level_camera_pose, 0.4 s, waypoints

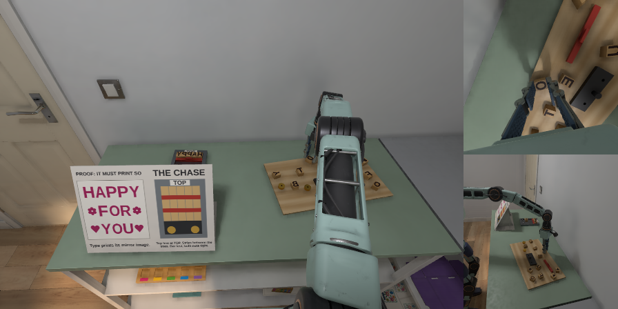R 349 714 706, 2 100 5, 76 1 -65, 29. Base. Camera 1567, 0 71 71, 100 0 0
R587678427502600505576501435029 B500500500

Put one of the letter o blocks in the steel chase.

R572666425502600504572501430022
